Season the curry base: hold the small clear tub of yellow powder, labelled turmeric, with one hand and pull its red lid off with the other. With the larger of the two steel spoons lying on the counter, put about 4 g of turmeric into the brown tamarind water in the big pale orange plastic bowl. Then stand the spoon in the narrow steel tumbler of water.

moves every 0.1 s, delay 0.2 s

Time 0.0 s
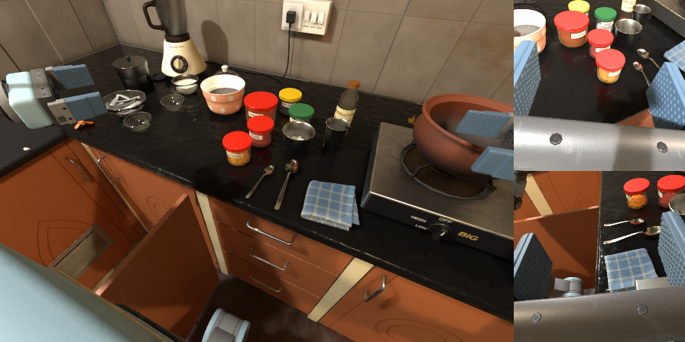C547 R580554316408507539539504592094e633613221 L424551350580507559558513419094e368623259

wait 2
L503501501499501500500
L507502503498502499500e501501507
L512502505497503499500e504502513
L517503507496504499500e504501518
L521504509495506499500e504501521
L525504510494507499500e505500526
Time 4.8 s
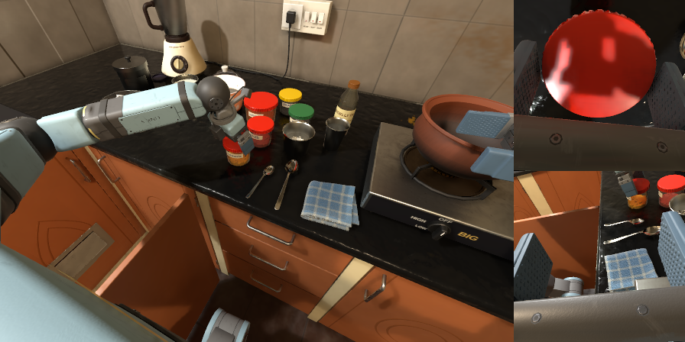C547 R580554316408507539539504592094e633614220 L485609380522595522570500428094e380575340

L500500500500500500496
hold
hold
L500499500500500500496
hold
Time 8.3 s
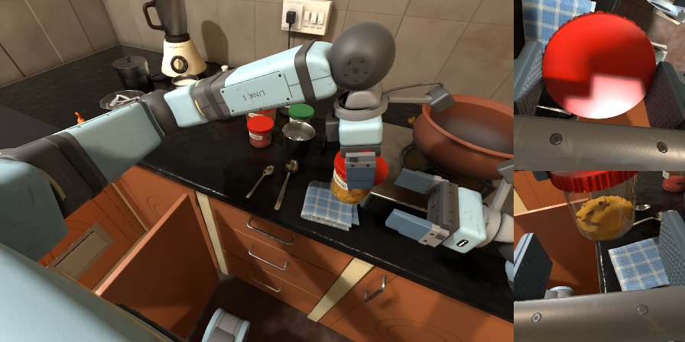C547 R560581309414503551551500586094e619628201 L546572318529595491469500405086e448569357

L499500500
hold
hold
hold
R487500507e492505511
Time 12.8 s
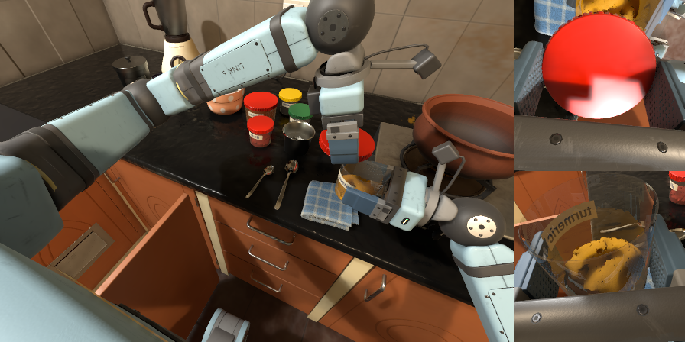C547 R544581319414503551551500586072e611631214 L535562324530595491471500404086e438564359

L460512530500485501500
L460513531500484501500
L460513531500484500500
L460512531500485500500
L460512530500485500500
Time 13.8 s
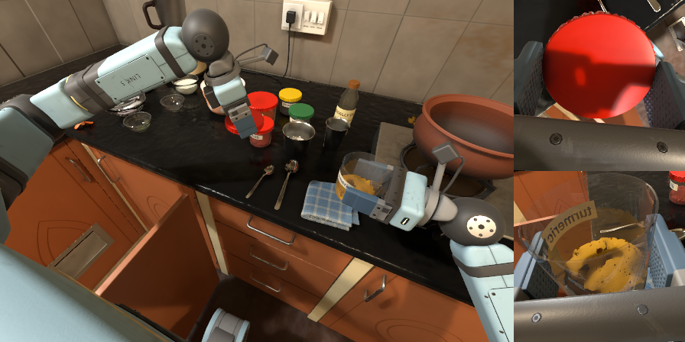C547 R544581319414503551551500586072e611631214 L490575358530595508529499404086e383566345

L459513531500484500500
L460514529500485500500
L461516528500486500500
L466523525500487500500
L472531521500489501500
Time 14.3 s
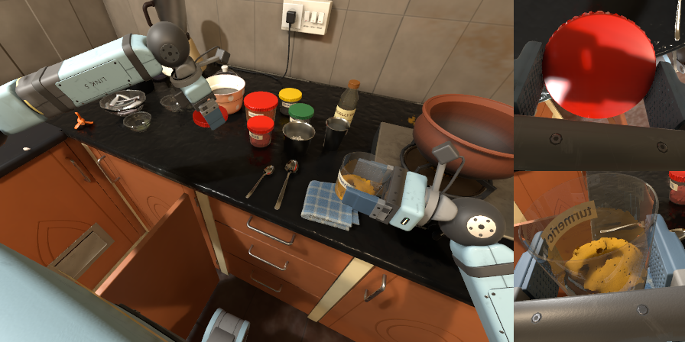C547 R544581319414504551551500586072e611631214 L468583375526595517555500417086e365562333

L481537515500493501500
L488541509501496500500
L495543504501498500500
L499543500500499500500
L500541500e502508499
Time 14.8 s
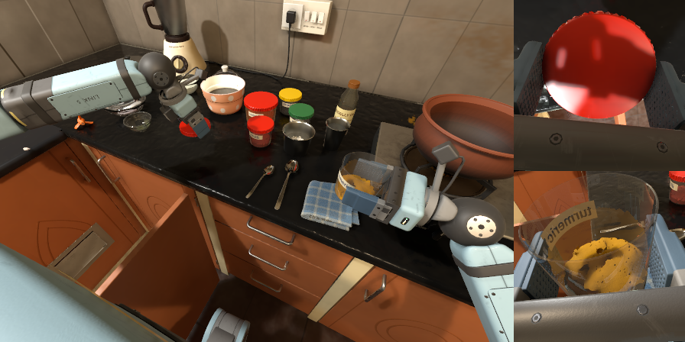C547 R544581319414504551551500586072e611631214 L454600385522595521569500428086e357562325

L500538500e502507500
L500528500
L500519500
L500509500
L500502499
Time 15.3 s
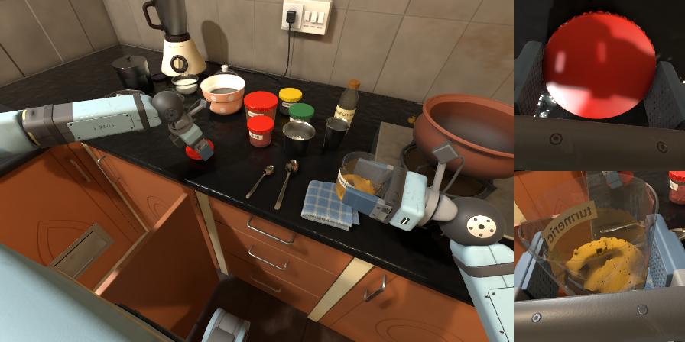C547 R544581319414504551551500586072e611631214 L454620385522595521570500428086e358566325

hold
hold
L500500500500500500510
hold
hold
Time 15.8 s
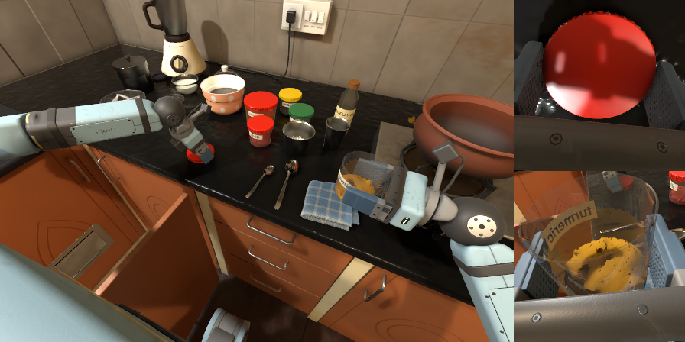C547 R544581319414503551551500586072e611631214 L454624385522595522570500428086e358567324

hold
hold
hold
L500482500
L500463500
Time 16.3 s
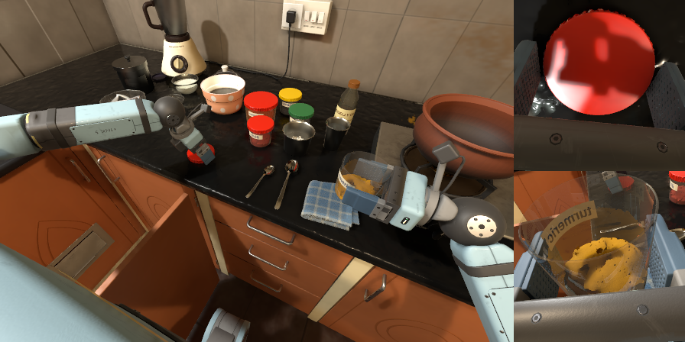C547 R544581319414504551551500586072e611631214 L454624385522595522570500428094e358567324

L501453500
L504452498501499500500
L514457492502497498500
L525464485504496497500
L535478479506494496500
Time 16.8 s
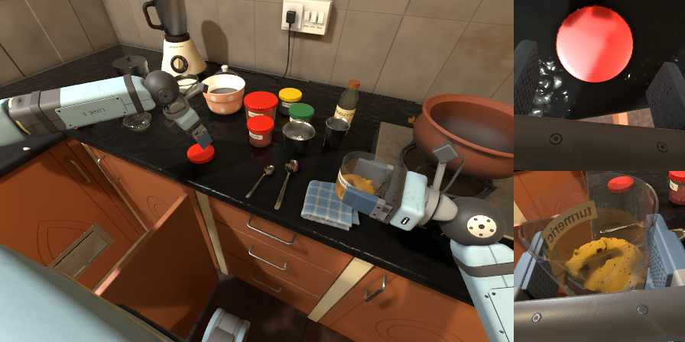C547 R544581319414503551551500586072e611631214 L454605385522595522570500429094e357562325

L542490475507492495500
L546498473507492495500
L546501473507492495500
L546501473508492495500e536522520
L545501473508492495500e541524519
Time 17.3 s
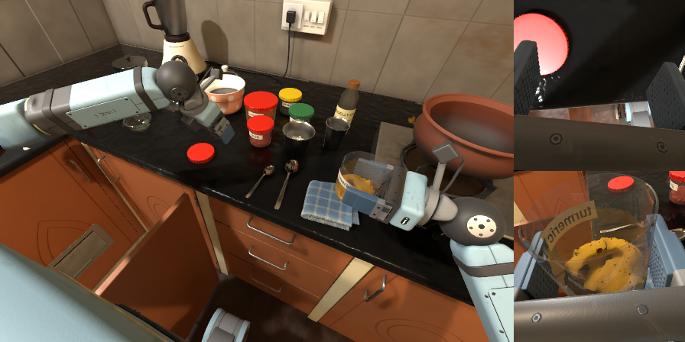C547 R544581319414504551551500586072e612631214 L474594373526590536579502438094e366568332

L545500473508491494500e546528517
L546501472508491494500e552529516
L546501472508492495500
L544500473507492495500
L538500477506493495500e549507513
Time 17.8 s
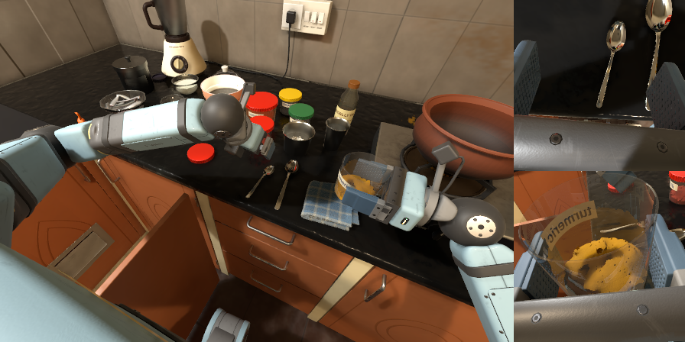C547 R544581319414504551551500586072e612631214 L500595358527580554588502453094e391583342

L529501482505495497500e537490515
L516500490e520490510
L504500497501499499500e506497503
L499500500500500499500
hold
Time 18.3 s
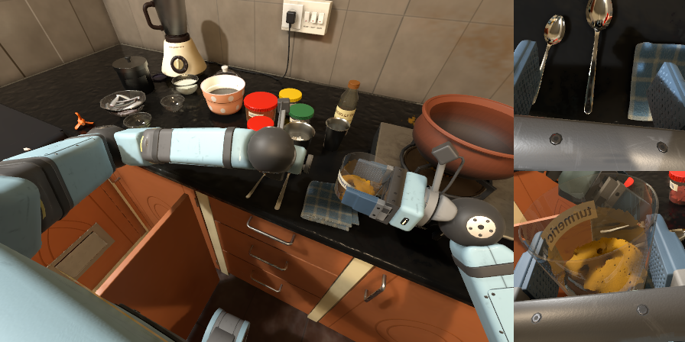C547 R544581319414503551551500586072e611631214 L517595347526572564593500463094e414586349

L500502500500500500460
L501516499500500501460e497494502
L501530499500499501460e495487506
L500536500500499500460e495491503
L500537499500499500478e496503498
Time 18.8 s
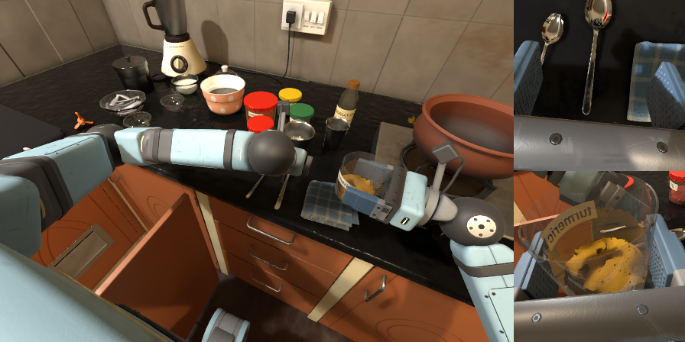C547 R544581319414503551551500586072e611631214 L518598347526572565593500463080e413585350

L500537499499499500500e497512494
L500535499499499500500e498511494
L500526499e500500500
L500516499e501493504
L499508500e501494503
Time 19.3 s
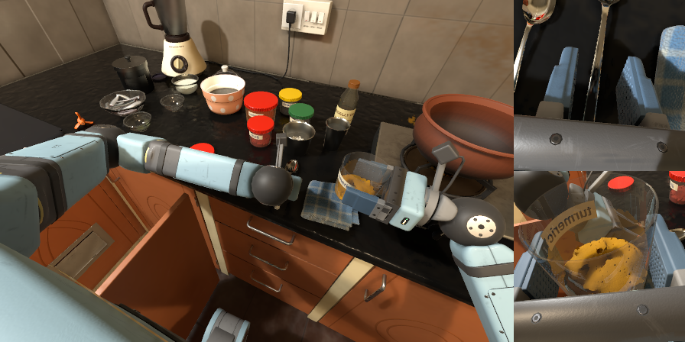C547 R544581319414504551551500586072e611631214 L518616346524572565594500465036e412586349

Le500496502
hold
hold
L500500500500500500464
hold
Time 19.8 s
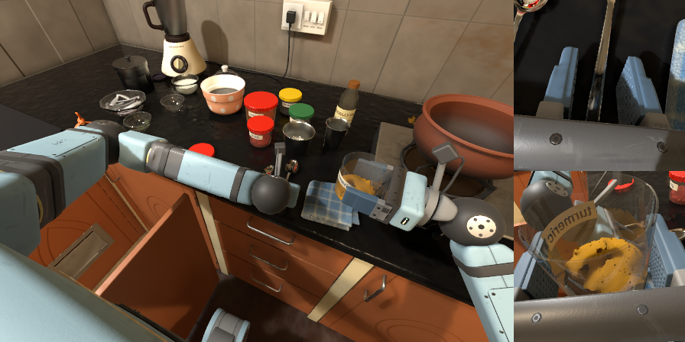C547 R544581319414504551551500586072e611631214 L517622346524572565594500465036e412584350

hold
hold
hold
hold
R499501500497498497500 L497483501
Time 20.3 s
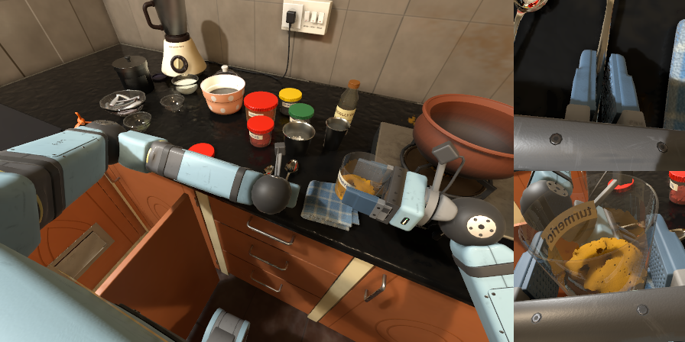C547 R544581319414504551551500586072e611631214 L517622346524572565594500465010e412584350

R499502500495496494500 L494465503
R499502500494495492500 L492457504500501500500
R499502499494495492500 L491455504500502501500
R499502500493495492500 L491454503500506502500e487471508
R499502500493495493500 L492457501499511503500
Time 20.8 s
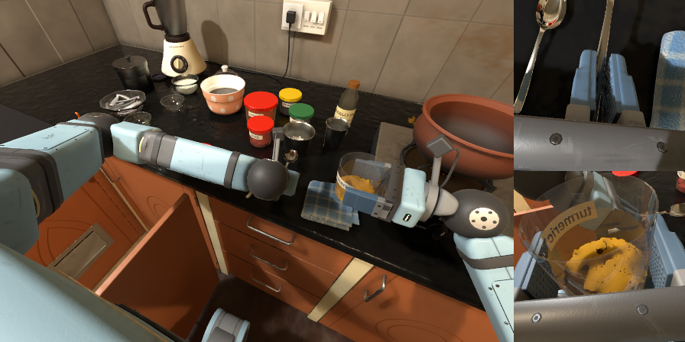C547 R543582319412513546547502588072e616628218 L515610347524572565594500465010e410579351

R499502500494495493500 L493467500498514505500
R499502500494495492500 L495476498498516505500
R499502500494495492500 L497482497498516505500
R499501500494496493500 L497485497498516506500
R499501499493496493500 L498486497498517506500
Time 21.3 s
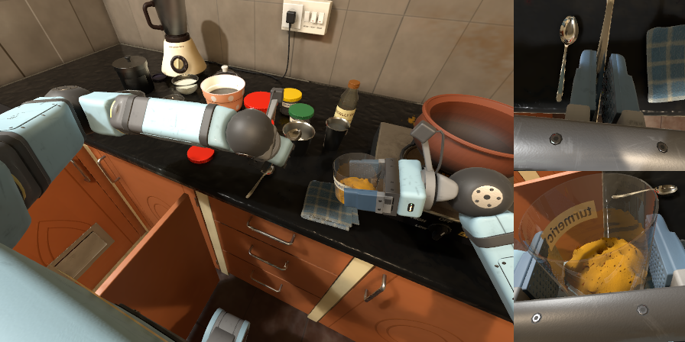C547 R543583319412531535539507592072e622621226 L511590347532576557584505445010e402565354

R499502499493495492500 L498486497498517505500
R499502499494495492500 L497487496498516505500
R500501500494495493500 L496487496497516505500e491484498
R500501500493495493500 L497486496497517506500
R499502499494495493500e501490516 L497486497498517506500
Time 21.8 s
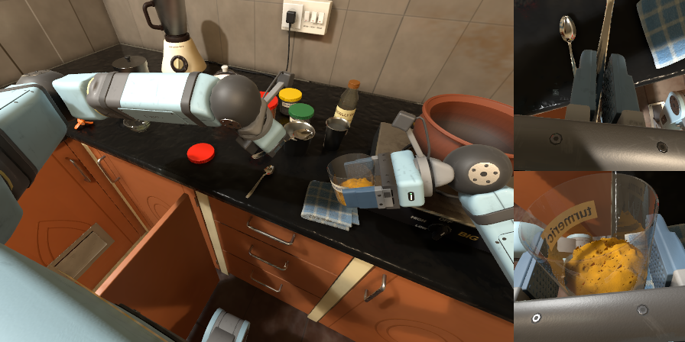C547 R542584318415547522532513594072e626614235 L510582345539582542561511422010e396557353

R499502500494495493500 L497486497498516505500
R499501500494495492500 L496486496498516505500
R500500499494495492500 L496486496498517505500
R500501499493495493500 L496486496498517506500
R500501500493495493500 L496486497498516506500
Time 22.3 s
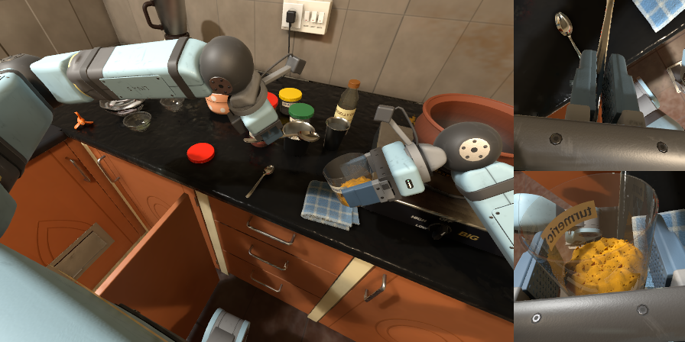C547 R542584318421561508525521595072e627607243 L508574343541588525532512406010e392550353

R500502500494496492500 L496487497497516505500
R500501499494496492500 L496487496497516505500e500491501
R500500499494495493500 L496486496498517506500e502488502
R500500500494495494500 L496485496498517506500
R500501500495496494500 L496486497498516505500
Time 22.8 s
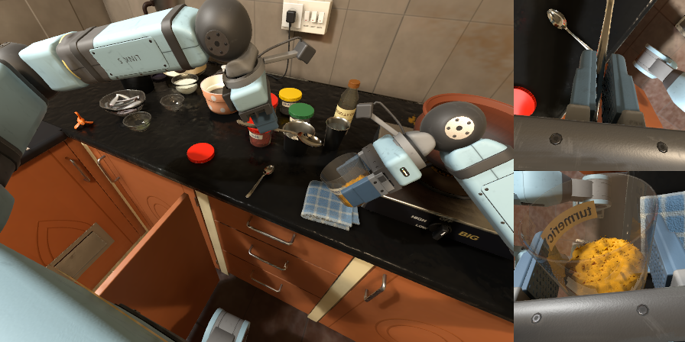C547 R542585318430571494521528594072e627600252 L506567342537592509503509400010e392545353

R500501499497498496500 L495487497498516506500
L496487497498516506500
L503490494499514507500
L509495491500511509500
L517503489502507509500
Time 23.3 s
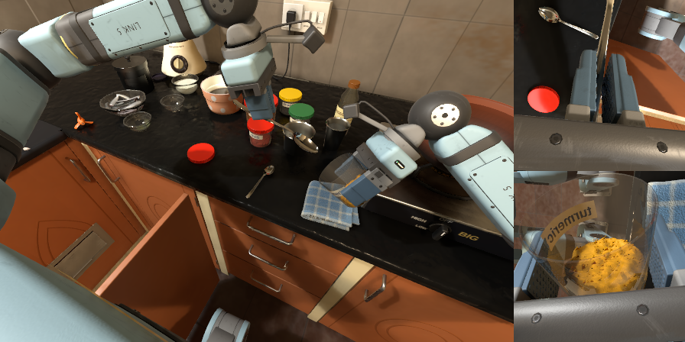C547 R542586318438576483518535592072e627596256 L503559339526596494467503406010e395541354

L523509489504503509500
L522513489503500506500
L520514490
L516514492500500500500
L514513493
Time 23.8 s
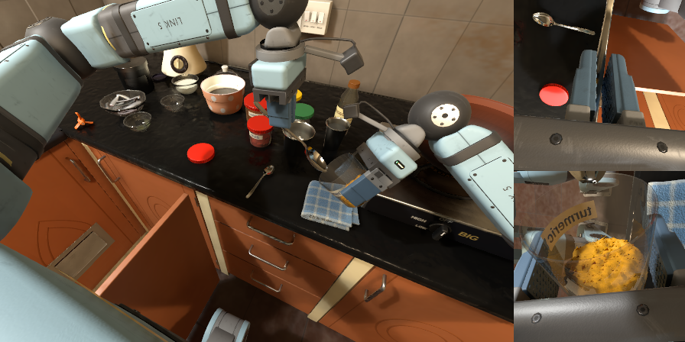C547 R542586318437576484518534592072e626596256 L512561334510599495456500410010e413538360

L509508496
hold
hold
hold
L504505498
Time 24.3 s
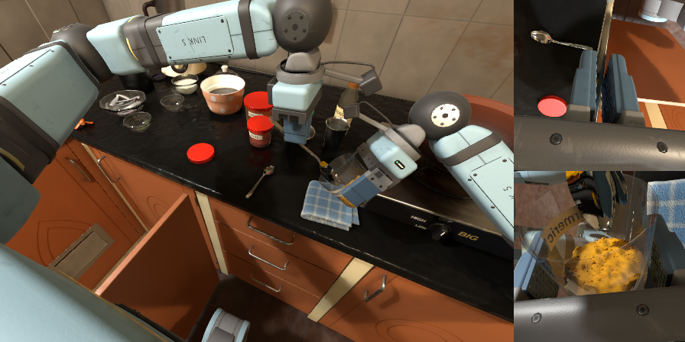C547 R542586318437576484518534592072e626596256 L518566331510599495456500410010e419540361

L509511496
L510511495
L509509495
L507507496500500499500
R500500500 L505506498499500498500
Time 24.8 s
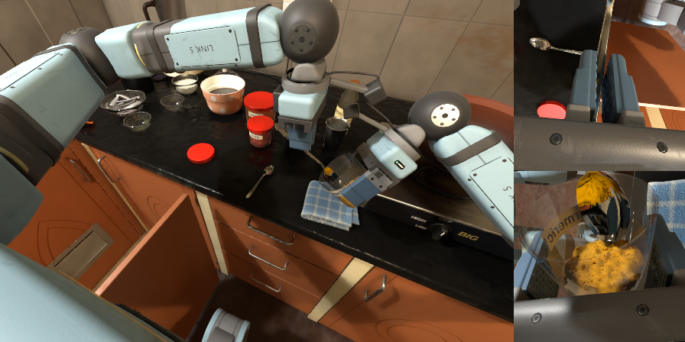C547 R542586318438576484518534592072e626596256 L521570330510599495456500410010e423542361

L502504499498500496500
L499503500498500495500
L498502501497500494500
L499502501497500494500
L499503501498500495500
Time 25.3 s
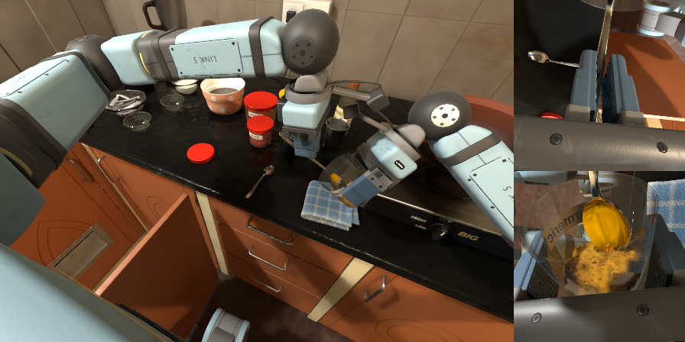C547 R542586318438576484518534592072e627596256 L523573328515599493456500410010e422545361

L499503500498500495500
L498502500497500495500
L498502501497500494500e488505497
L499503501497500494500
L499503500497500494500
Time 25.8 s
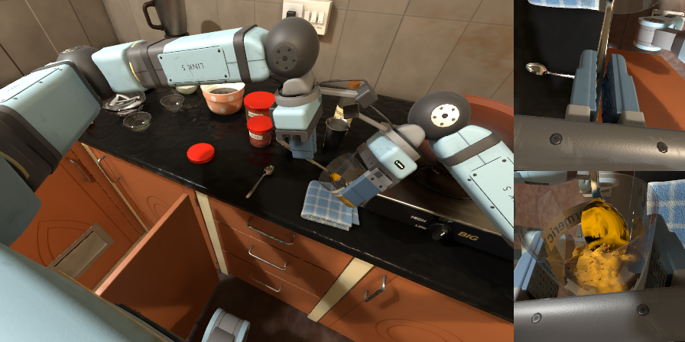C547 R542586318437576484518534592072e627596256 L522574329525596488456500410010e416549360

L499503500497500494500
L499503500497500494500
L499504501497500494500
L499504501497500494500
L500503500497500494500
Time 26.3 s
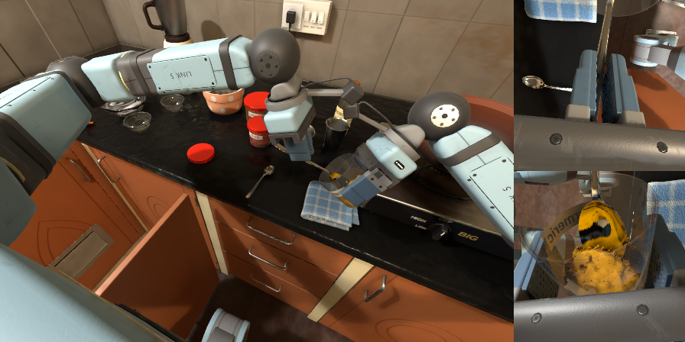C547 R542586318438576484518534592072e627596256 L522576329536592483457500410010e410554358

L500503500497500494500
L499504500497500494500
L499504500497500494500
L499503500497500494500
L499503501497500494500
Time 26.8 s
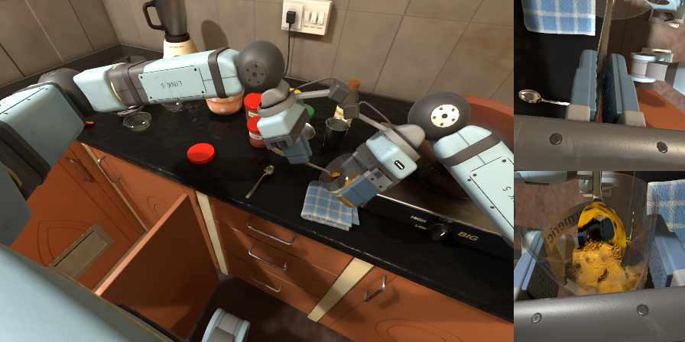C547 R542586318437576484518534592072e627596256 L522578329546586478457500410010e404559356

L498503501497500494500
L497502502498500494500
L496502502497500494500
L495501502497500494500
L495501502497500494500
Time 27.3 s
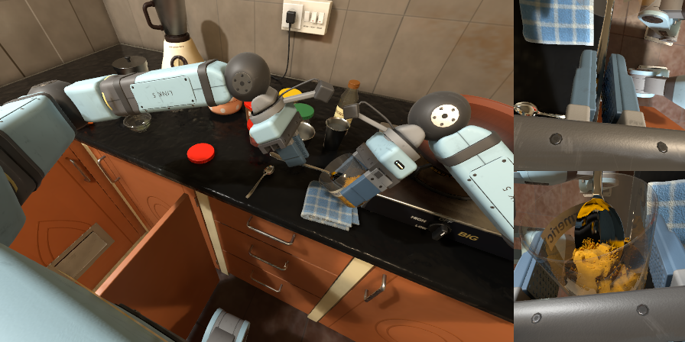C547 R542586318437576484518534592072e627596256 L521580330555579474456500410010e398563353

L495501502497500494500
L495502502497500494500
L496501502498500495500
L498501502499500497500
hold
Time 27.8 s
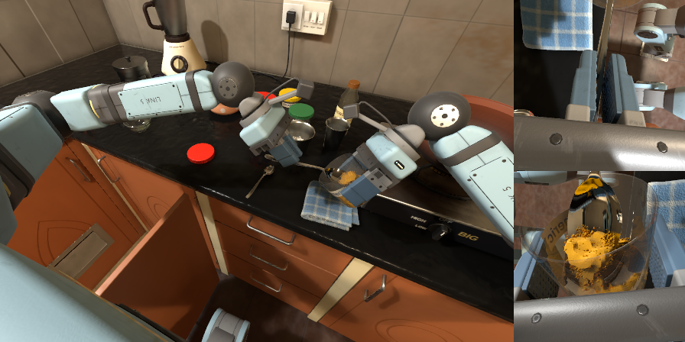C547 R542586318437576484518534592072e627596256 L518580331564570469456500410010e390566349

hold
hold
hold
L490500504499499498500
L480500509498499497500
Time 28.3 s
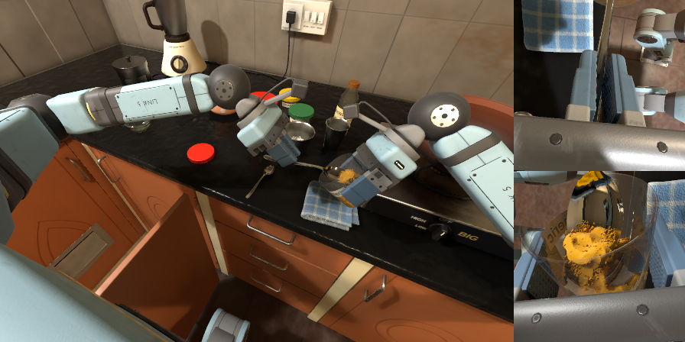C547 R542586318438576484518534592072e627596256 L517581331566568469456500410010e389567348

L475499511498500497500
L474499513e473491486
L473500517500499499500
L472500522500498500500
L473501529499495500500
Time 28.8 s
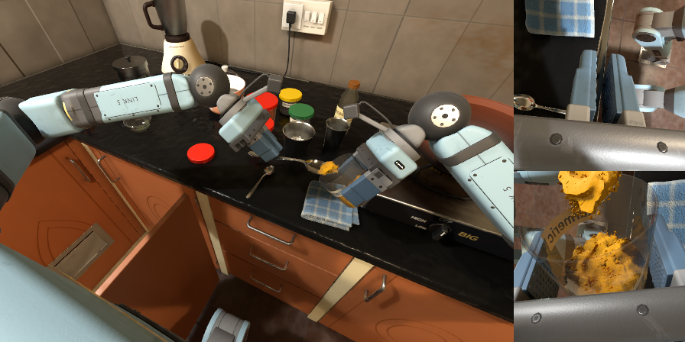C547 R542586318438576484518534592072e627596256 L507581336568565467457500410010e377565342

L474503537500493500500
L475504540500492500500
L475505541500491500500
L475505541500491500500
L475504541500491500500
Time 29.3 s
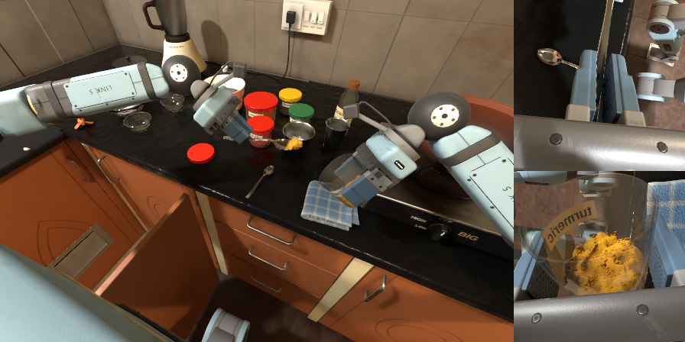C547 R542586318437576484518534592072e627596256 L492582354572565474466500406010e365561333

L475504541500491501500
L476505541500491501500
R500499500503502504500 L476504541501491500500e496494497
R500499501506505508500 L475504541501491500500
R500499500508506509500 L475504541500491500500
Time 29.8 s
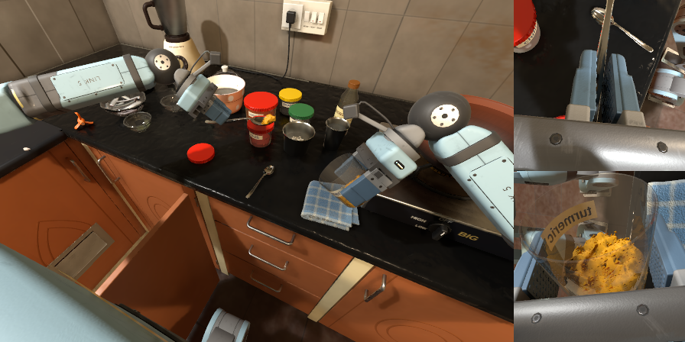C547 R542586318438576484518534592072e627596256 L478584376574565487483499401010e360559329

R501498501508506509500 L475505541500491500500
R501498501509506510500 L475505542500491500500
R500498501509507510500e498520480 L475504541500491500500
R500498500508507510500 L475504540500491501500
R500498500508506510500 L475504541501491501500
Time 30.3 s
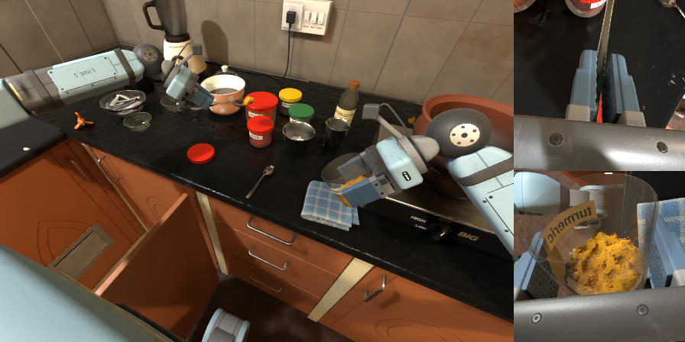C547 R542585318426567499522526594072e628604247 L466587397576565498498500400010e359558329

R501498501509506510500 L475504542501491500500
R501498501509507510500 L475505541500491500500
R501498501508507510500 L475505541500491500500e510500509
R501497500508506510500 L475504541500491500500
R501497500508506510500 L476503539500492501500
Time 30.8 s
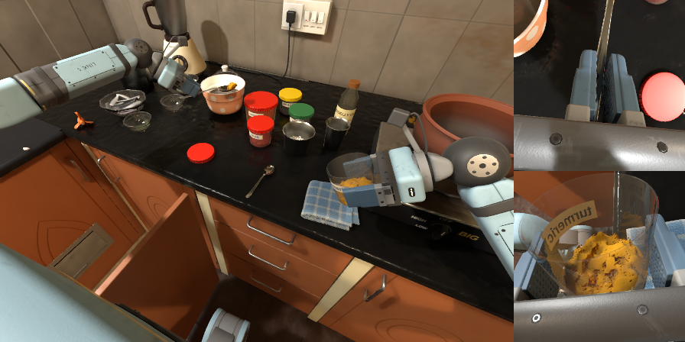C547 R542584319415548521531514594072e626613235 L450589423574566512517499401010e363560332

R501498500509506510500 L477503537501492501500
R501498500509507510500 L481503530501493500500
R501497500508507510500 L487502522500495500500
R501497500508506510500 L494501512
R502497500509506510500 L499500503
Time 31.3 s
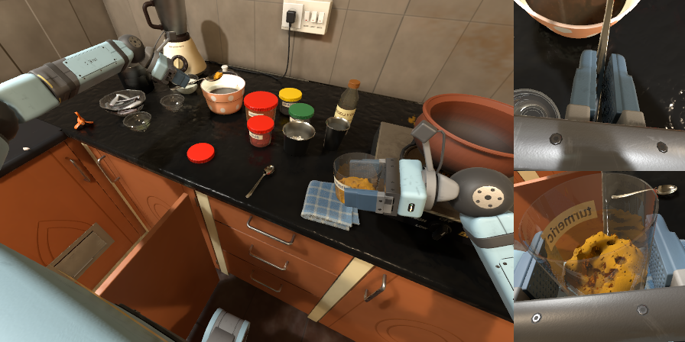C547 R543582319412529537540506592072e621622224 L438591442572566522530500405010e370561338

R502498500508506509500
R501498500506505507500
R500499500503503504500
hold
hold
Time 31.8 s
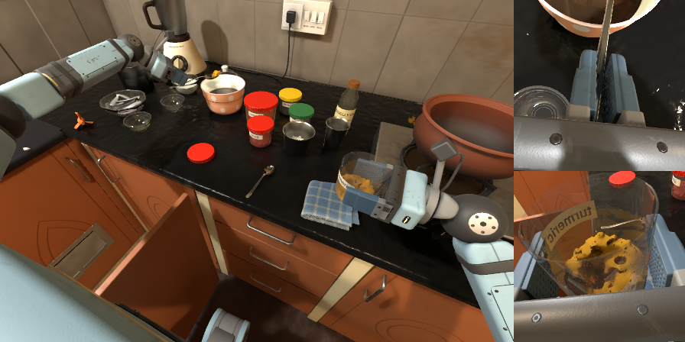C547 R544581319414505551551500586072e613630215 L435591446571566524533500406010e372561339

L500500500
hold
L500500501500500501500
L501497503500502505500
L503493506499505510500
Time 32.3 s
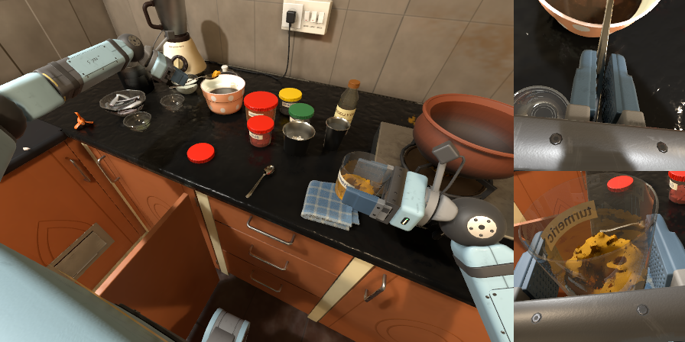C547 R544581319414504551552500586072e612631214 L435592446571566524533500406010e372561339

L504491507498508513500
L504492508498509515500
L503491509498508515500
L503490509498508515500
L503490509499508515500
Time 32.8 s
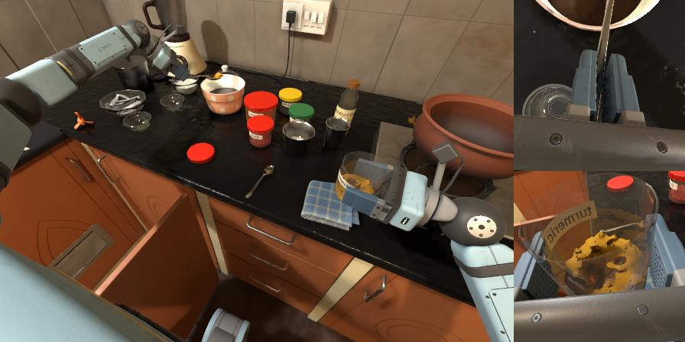C547 R544581319414504551552500586072e612631214 L437589449559579516522503403010e381557346

L504491509499508516500
L503491509498509516500
L503490509498509515500
L503490509498508515500
L504490508499508516500
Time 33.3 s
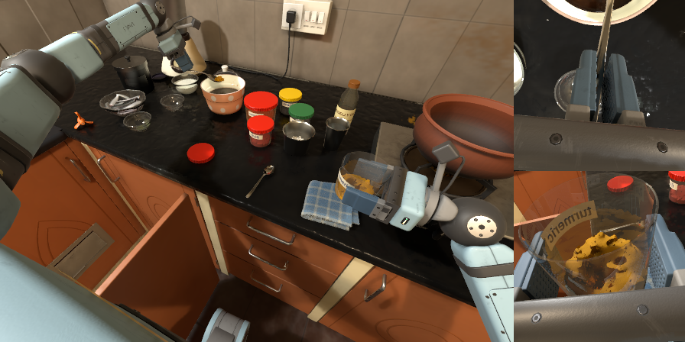C547 R544581319414504551552500586072e612631214 L438583454535594505505503400010e398548355

L508492506501508515500
L511495503503509515500
L512497501505509515500
L513497500506509514500
L515497500505509513500
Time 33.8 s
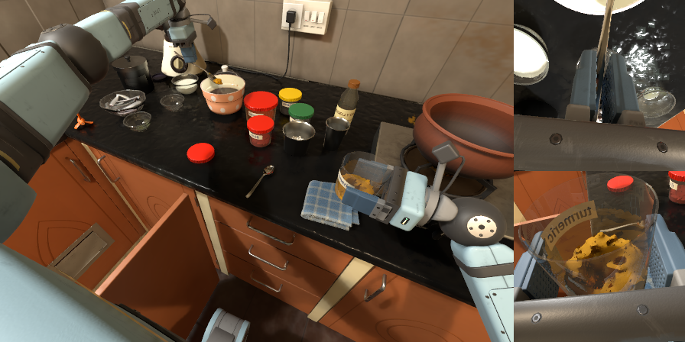C547 R544581319414504551551500586072e612631214 L442579458506600502488502401010e415540360

L515498500505509514500
L515498500505509514500
L514497500505509514500
L514496500505508514500
L515496501505508514500
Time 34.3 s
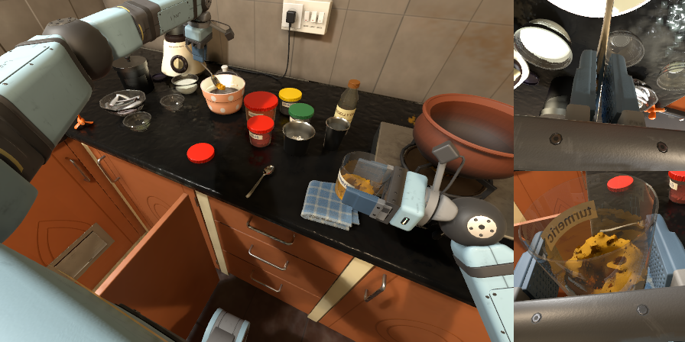C547 R544581319414504551551500586072e612631214 L449577458480597513470507405010e418538360

L515496501505509514500
L514496500505509514500
L514496500505509514500
L515495501505509514500
L513496501504507512500
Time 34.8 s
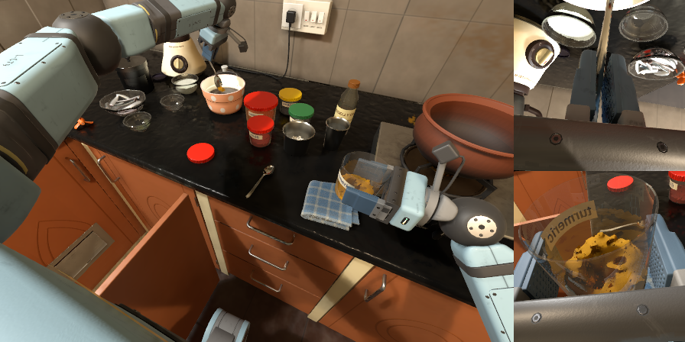C547 R544581319414504551551500586072e612631214 L457575458458587527453505412010e423536361

L510497500503505509500
L505499500502503504500
hold
hold
hold
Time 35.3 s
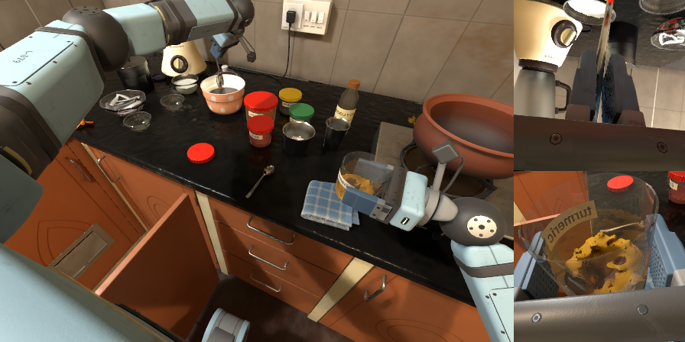C547 R544581319414504551551500586072e612631214 L463573459446575539442501419010e427534361

hold
hold
hold
hold
hold
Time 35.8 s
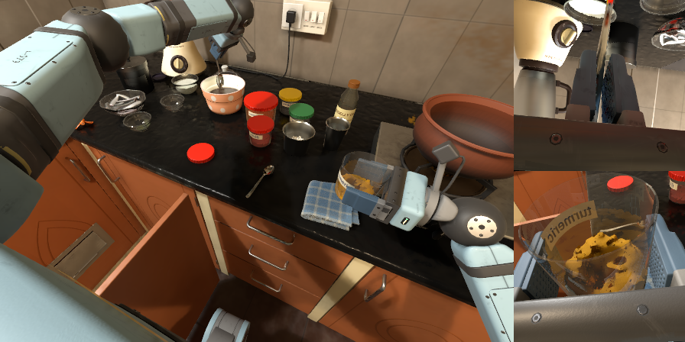C547 R544581319414504551551500586072e612631214 L463574459447575539442501419010e427534361

hold
L501483500
L503467498
L513462491500501500500
L523468484
